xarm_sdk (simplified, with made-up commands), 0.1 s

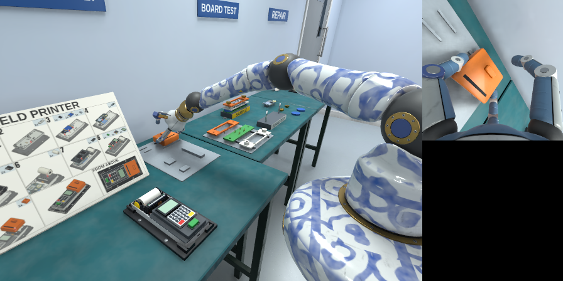R 767 -334 53, 72 -20 -67, 9 -92 37, 89, tips 0 -56 147, 40 23 147, -47 30 147. Base. Camera 243 422 469, 33 -83 -45, -92 -38 2
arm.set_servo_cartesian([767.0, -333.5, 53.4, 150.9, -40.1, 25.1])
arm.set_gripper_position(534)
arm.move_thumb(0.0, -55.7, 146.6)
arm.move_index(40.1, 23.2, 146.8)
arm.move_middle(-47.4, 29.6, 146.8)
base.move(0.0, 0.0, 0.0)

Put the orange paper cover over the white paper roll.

arm.set_servo_cartesian([767.1, -333.6, 56.1, 150.9, -40.1, 25.1])
arm.set_gripper_position(444)
arm.move_thumb(0.0, -48.9, 146.5)
arm.move_index(40.3, 23.1, 146.8)
arm.move_middle(-40.4, 21.6, 146.8)
base.move(-0.1, -0.1, 0.0)
